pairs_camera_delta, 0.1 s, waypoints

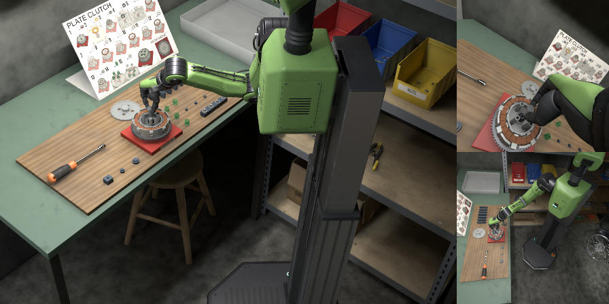R -256 -148 2076, -7 75 66, -70 -51 50, 5, tips 15 33 125, 15 61 126, 6 44 67, -10 42 59. Base. Camera 2317, 4 -73 -69

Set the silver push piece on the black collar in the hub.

position x=+0 y=+7 z=+7 rotation rx=+0.0 ry=+0.3 rz=+0.4 grip=-5 thumb thumb_x=+0 thumb_y=+5 thumb_z=-2 index index_x=+1 index_y=-7 index_z=-2 middle middle_x=+0 middle_y=+0 middle_z=+0 ring ring_x=+0 ring_y=+0 ring_z=+0 | base forward=+0 left=+0 turn_left=+0.0
